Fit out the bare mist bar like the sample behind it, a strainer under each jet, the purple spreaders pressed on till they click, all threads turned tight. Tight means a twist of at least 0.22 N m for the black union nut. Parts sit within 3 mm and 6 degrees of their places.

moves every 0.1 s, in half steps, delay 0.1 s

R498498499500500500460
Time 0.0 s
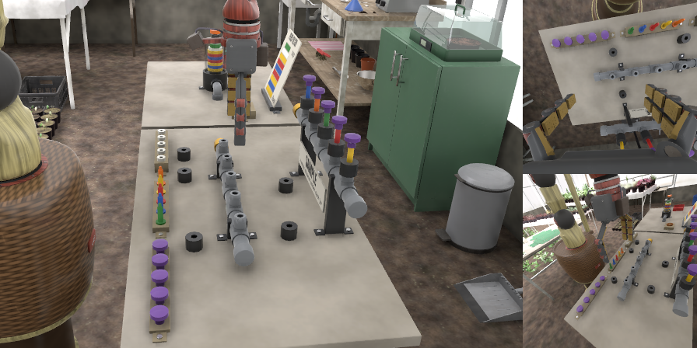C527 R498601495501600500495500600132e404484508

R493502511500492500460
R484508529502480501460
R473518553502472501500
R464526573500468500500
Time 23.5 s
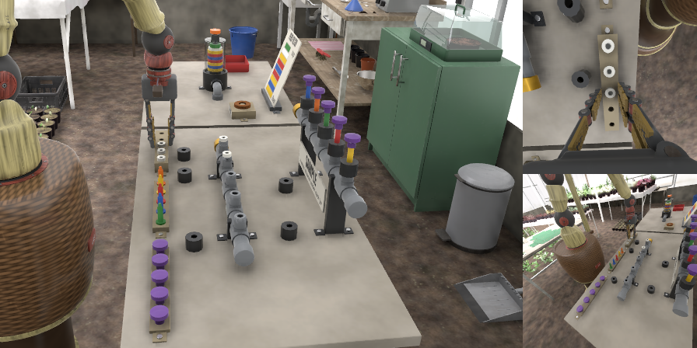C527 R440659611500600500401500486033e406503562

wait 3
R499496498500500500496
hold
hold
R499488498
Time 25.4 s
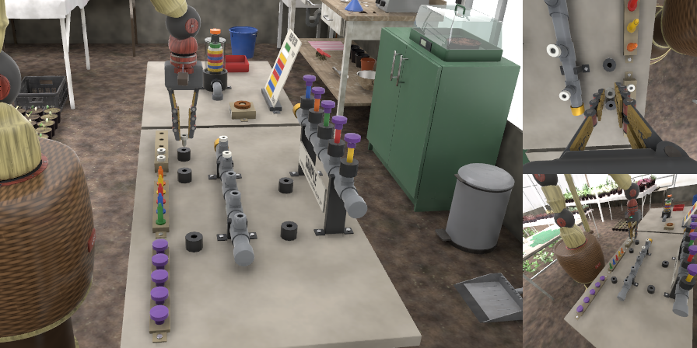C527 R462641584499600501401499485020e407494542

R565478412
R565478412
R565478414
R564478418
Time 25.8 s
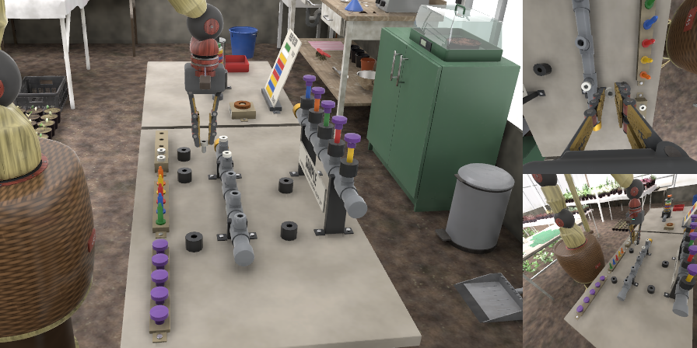C527 R476637566499600501401499485020e410493533

R557482426
R548490436
R539498446
R527506460
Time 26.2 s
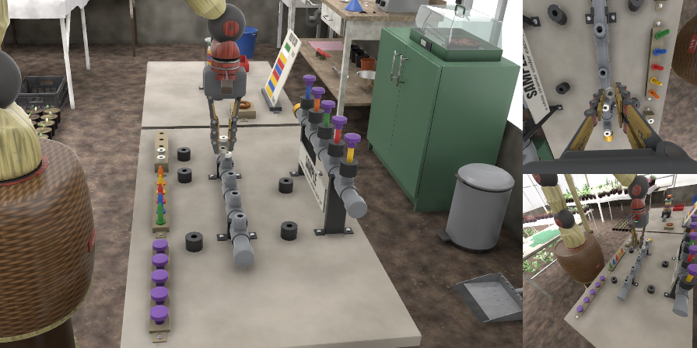C527 R488634551499600500401499486020e415493528

R517510474
R508510486
R502506494
R499502498
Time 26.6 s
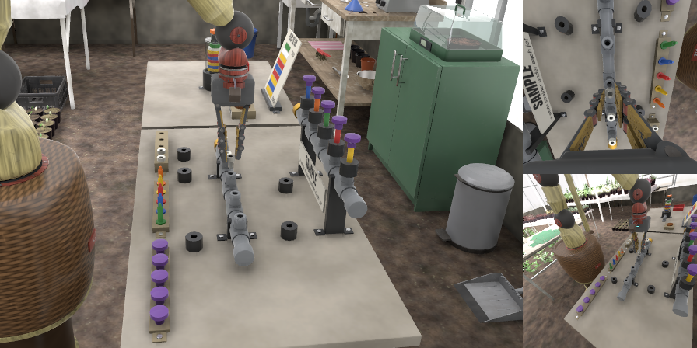C527 R492637546500600500401500485020e419495526

hold
hold
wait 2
R500498494
R501500490
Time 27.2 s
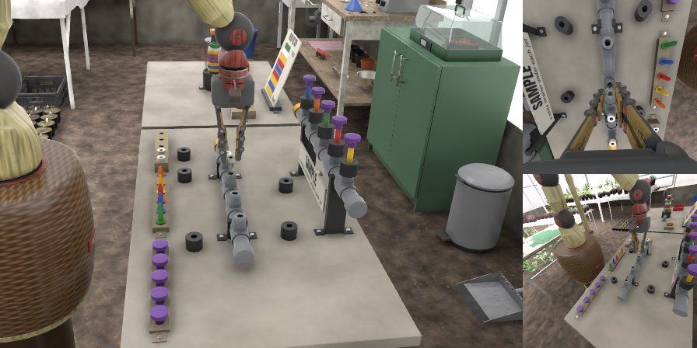C527 R492637546500600500401500486020e419495526

R501504490
R498506493
R497508495
R497508497
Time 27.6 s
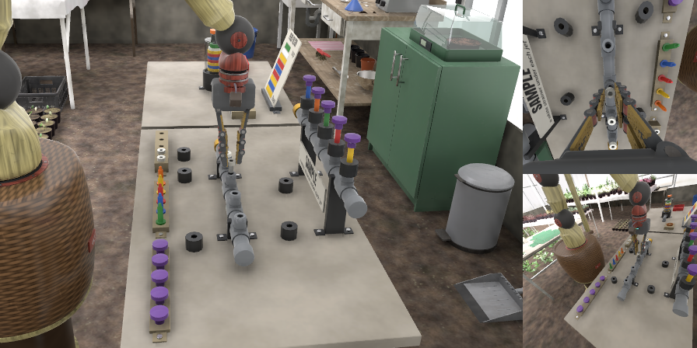C527 R492639545500600500401500486020e420495526

R499512498
R499514498
R499514498
R499512498
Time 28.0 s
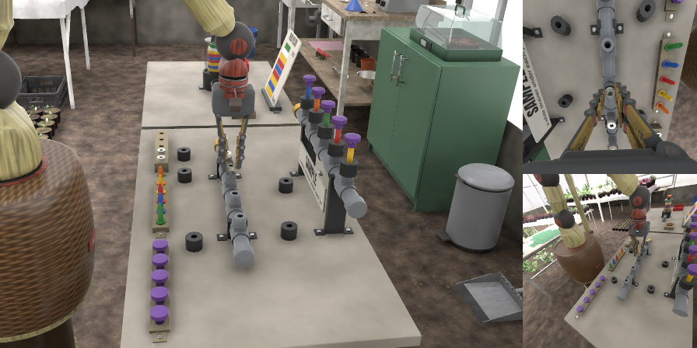C527 R492642545500600500401500486020e422497526

R498508499
R498504499
R499500498
hold
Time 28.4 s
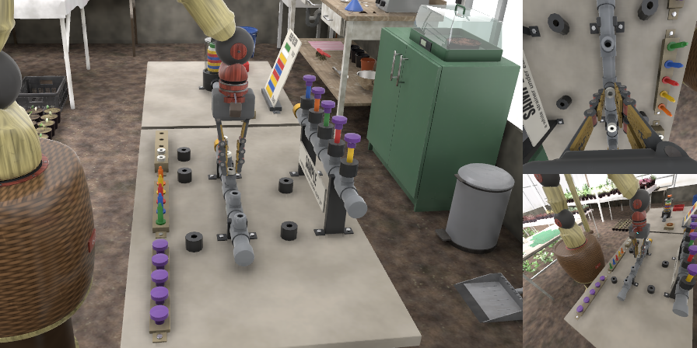C527 R492645545500600500401500486020e423498527

hold
hold
R498496499502500501514
hold
hold
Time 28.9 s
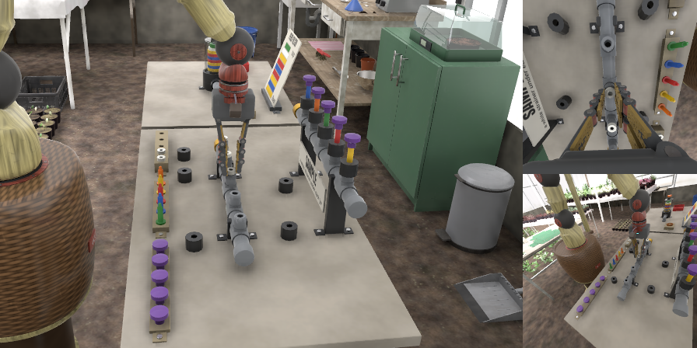C527 R492645545500600500401500486020e423498527

hold
hold
hold
hold
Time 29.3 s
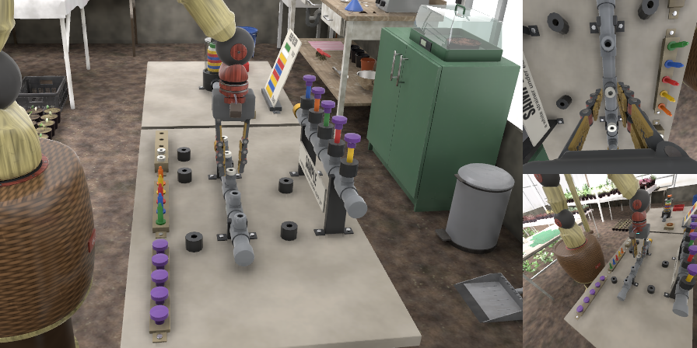C527 R492645545500600500401500486034e424498527

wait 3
R497486497
R496474499
R490470508
R476474520
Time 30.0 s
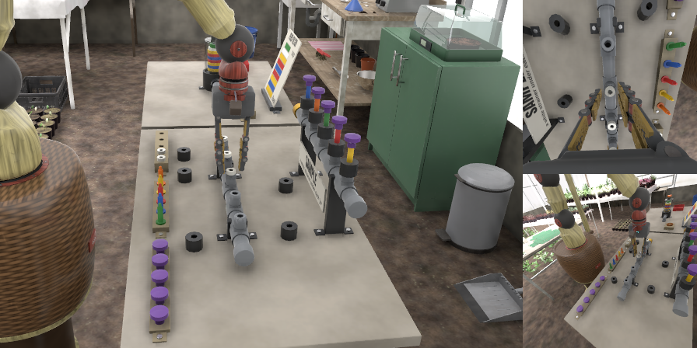C527 R492642545500600500401500486034e422497526

R458484540
R445494560
R436506570500500500500
R431510572
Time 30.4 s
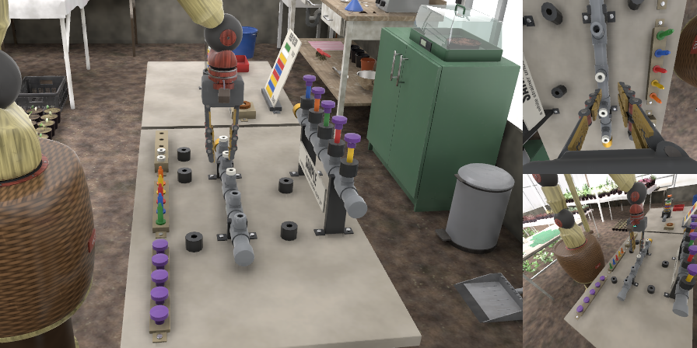C527 R485639553500600500401500486034e416494529

R429514572
R429514572
R429514572502500501500
R430512574e488502538
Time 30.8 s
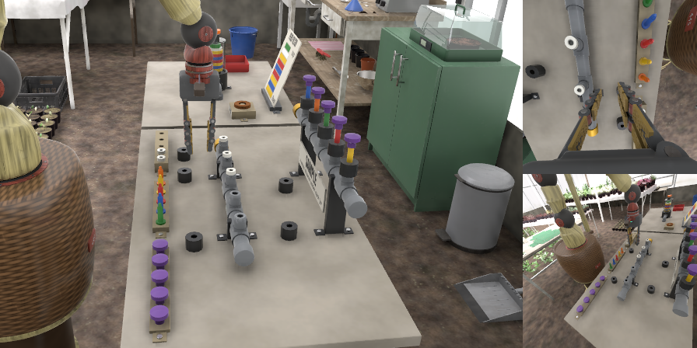C527 R470642569500600500401500486034e410494535

R430512574
R431514572
R435516565
R440516561
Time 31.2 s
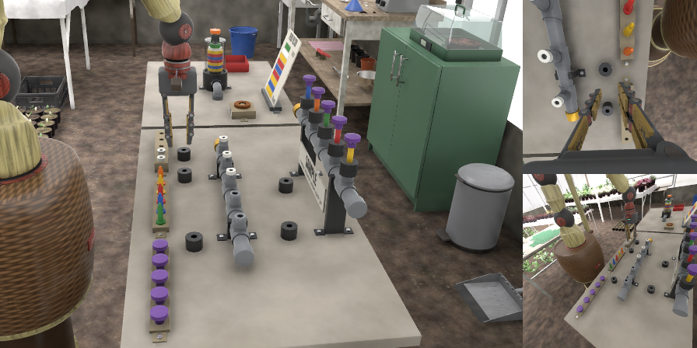C527 R455646586501600500401501486034e406494543

R451518551
R460520541
R472520528
R481520516
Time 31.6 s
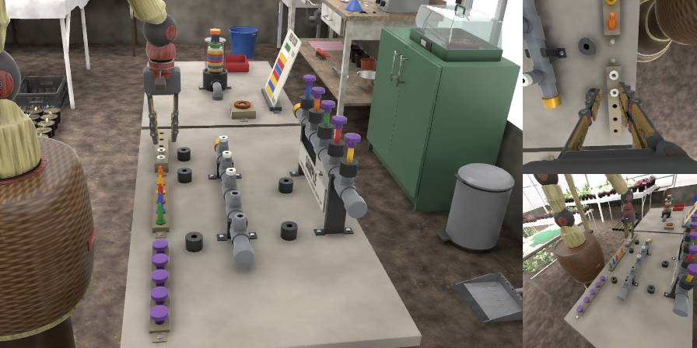C527 R444650597501600500401500486034e403496550

R490514506
R496506501500500500500
hold
hold
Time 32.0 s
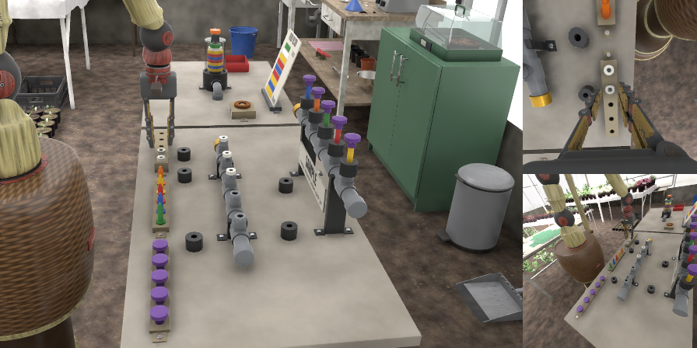C527 R442654600500600500401500486034e404498553

hold
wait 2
R499506498
R499514498
R499518498
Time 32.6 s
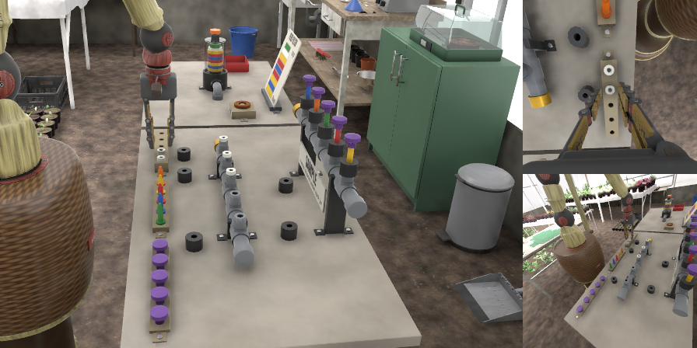C527 R442655600500600500401500486034e404498554

R501516498500500500484
R499512498
R497506497
hold
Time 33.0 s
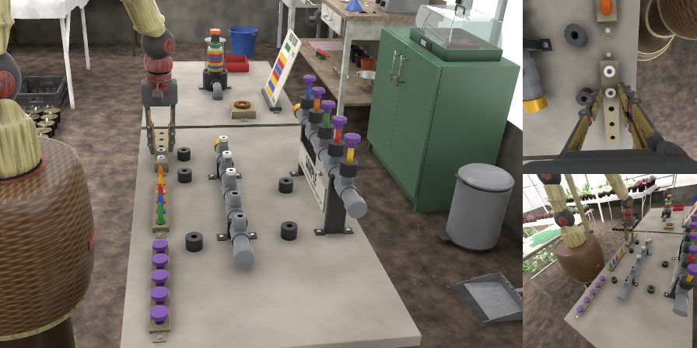C527 R442659600500600500401500486034e407501556

hold
hold
hold
R501496498500500500496
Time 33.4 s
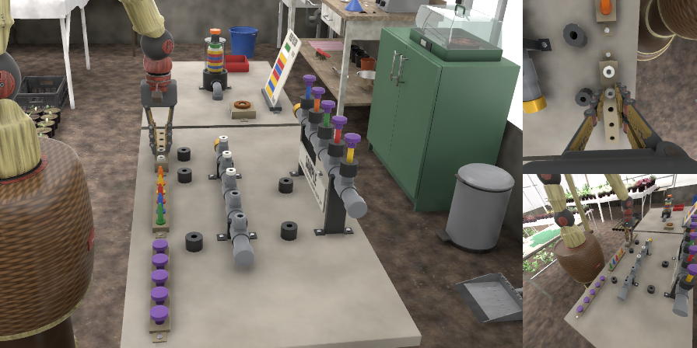C527 R442659600500600500401500486021e407501556

hold
hold
hold
R496488499
R496480499
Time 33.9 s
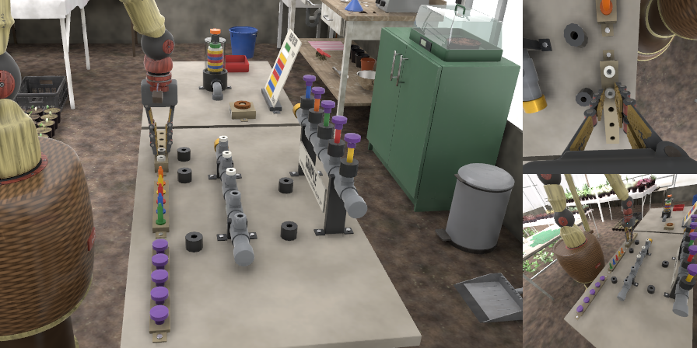C527 R442659600500600500401500486020e407501556

R499468498
R499458496
R509454484
R519458468
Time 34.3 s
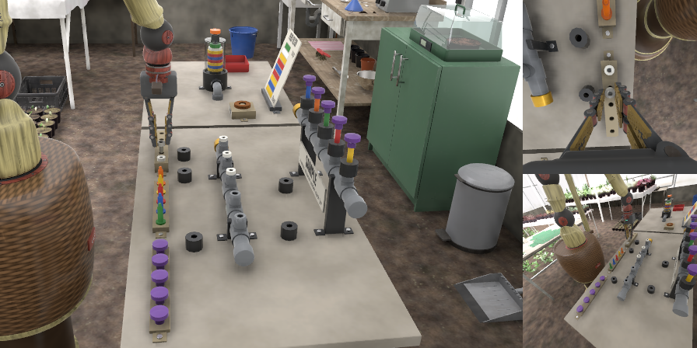C527 R442652599500600500401500486020e404498553

R538464444
R550470422500500500500
R557474412
R559476410
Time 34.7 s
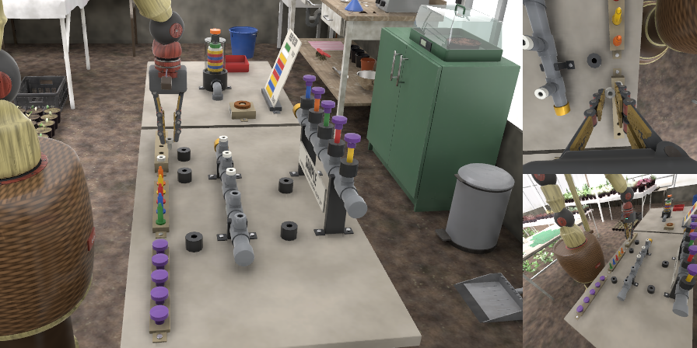C527 R451645586499600501401499486020e404493544

R560478408
R558480408
R558480408
R560480408
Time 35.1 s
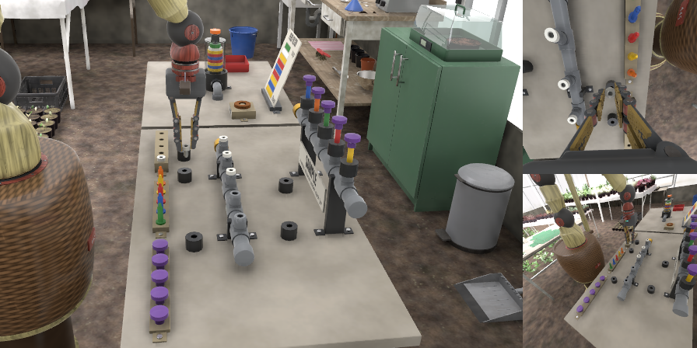C527 R465641567499600501401500486020e406491534

R560480408
R562478409
R562478409
R560480408
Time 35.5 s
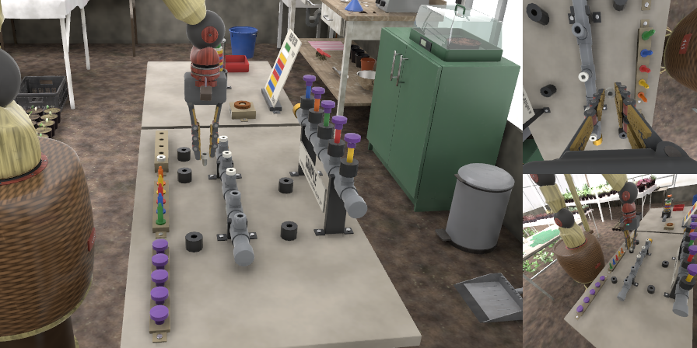C527 R478637548500600501401500486020e410491526

R556482414
R552484423
R543492433
R536500443
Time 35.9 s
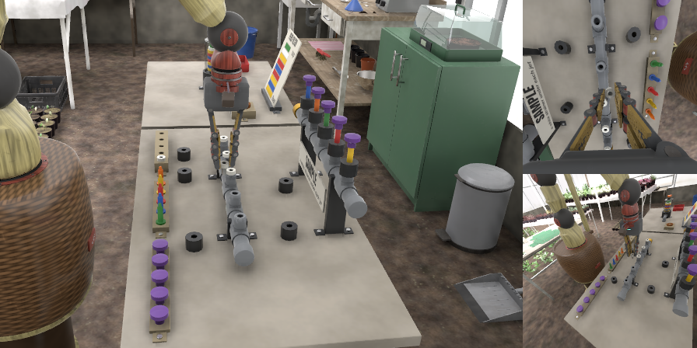C527 R490634530499600500401500486020e415492520

R525508459501500498500
R516512473
R506510485
R502506494
